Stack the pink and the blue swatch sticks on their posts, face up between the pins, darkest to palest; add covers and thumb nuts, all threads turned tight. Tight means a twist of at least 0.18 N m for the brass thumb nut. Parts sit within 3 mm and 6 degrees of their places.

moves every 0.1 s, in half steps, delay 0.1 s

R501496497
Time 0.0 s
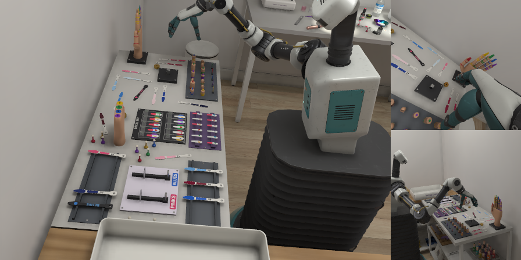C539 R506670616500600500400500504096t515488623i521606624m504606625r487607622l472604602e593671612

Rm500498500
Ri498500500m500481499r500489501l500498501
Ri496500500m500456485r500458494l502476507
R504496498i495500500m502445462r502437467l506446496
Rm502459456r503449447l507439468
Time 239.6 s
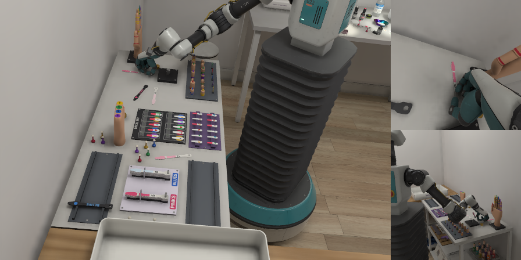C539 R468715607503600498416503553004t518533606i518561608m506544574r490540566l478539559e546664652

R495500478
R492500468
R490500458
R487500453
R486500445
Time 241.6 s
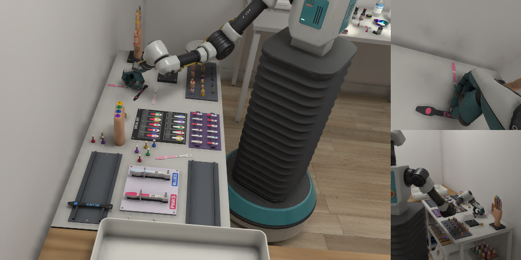C539 R458714575503600498415503552004t518533606i518562609m506544574r490540566l478539559e544673610

R501462502501448502500
R503466501501436502500
R502466499501432502500
R500468496500430500500
R498468495498430501500
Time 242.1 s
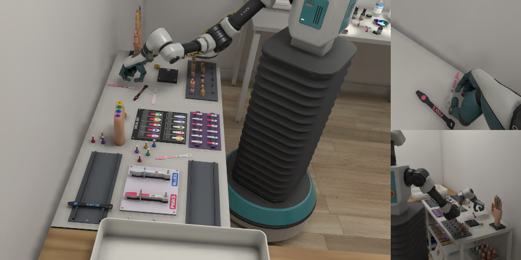C539 R457706575502600501400501506004t518533606i518561608m506544574r490540566l478539559e543672623

R494470492498428501500
R491472489498430501500
R485476482498440501500
R482484480499454503500
R487490486499472503500
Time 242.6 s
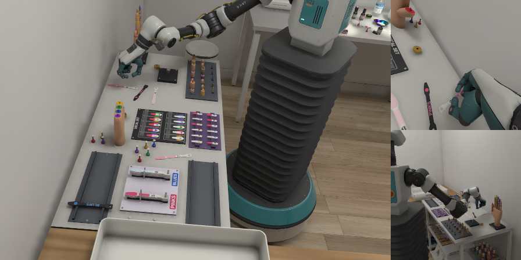C539 R455701573501600501412501453004t518533606i518561608m506544574r490540566l478539559e536663637

R496494495
hold
hold
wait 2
B500499505
B501498519
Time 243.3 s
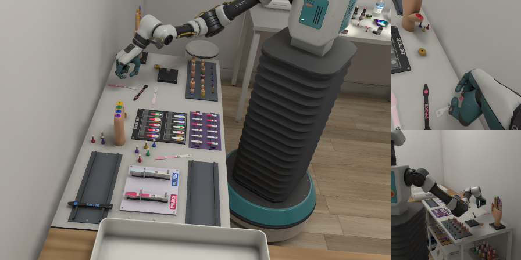C539 R453700571500600500418500443004t518533606i518561608m506544574r490540566l478539559e534661637

B502496536
B502494545
B502494542
B502496528
hold
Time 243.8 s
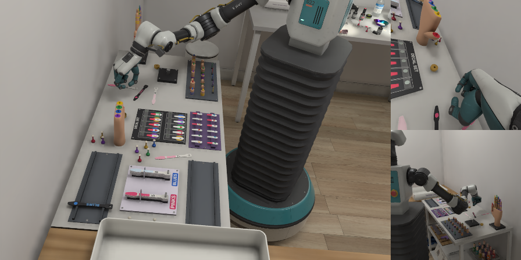C539 R455700551500600500425500434004t518533606i518561608m506544574r490540566l478539559e528661625

hold
hold
hold
hold
hold
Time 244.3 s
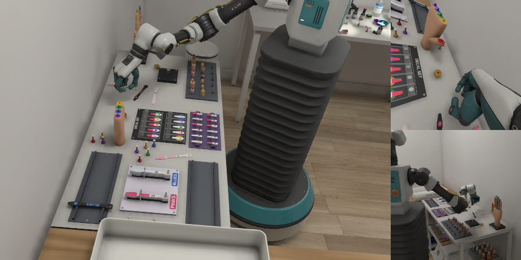C539 R456700548500600500426500432004t518533606i518561608m506544574r490540566l478539559e527661624

hold
hold
R496498526500486500500
R488498551500470500500
R483500574500456500500
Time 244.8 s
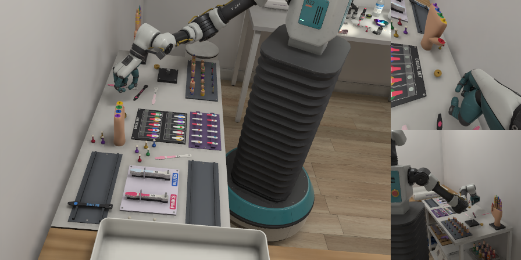C539 R455700549500600500429500430004t518533606i518561608m506544574r490540566l478539559e526660626

R483500578500446500500
R483500578500442500500
R483498574499442498500
R484506567499446498500
R485516559499448498500
